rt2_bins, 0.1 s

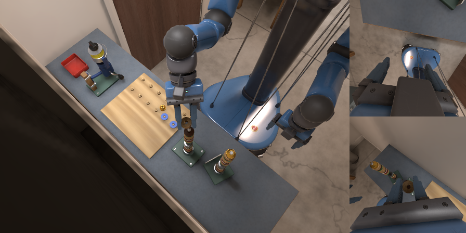R 589 6 306, 39 46 -80, 76 -65 0, 30. L 338 240 125, 0 0 -100, 0 -100 0, 94. Base. Camera 759 162 892, -25 -30 -92, -70 72 -5

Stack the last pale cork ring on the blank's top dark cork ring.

0 128 131 128 128 128 128 187 128 128 128 128 128 128 0 128 128 128
